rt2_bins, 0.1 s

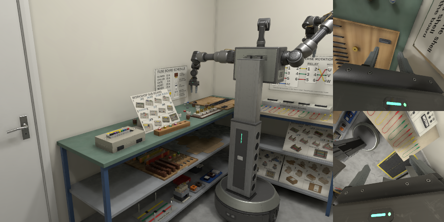R 417 -259 532, 0 0 -100, 90 -44 0, 110. L 237 786 133, 0 0 -100, 0 100 0, 52. Base. Camera -1972 -853 635, 71 66 -25, 68 -73 -1

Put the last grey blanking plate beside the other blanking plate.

0 128 128 128 128 128 128 0 130 124 119 127 127 129 135 128 128 128
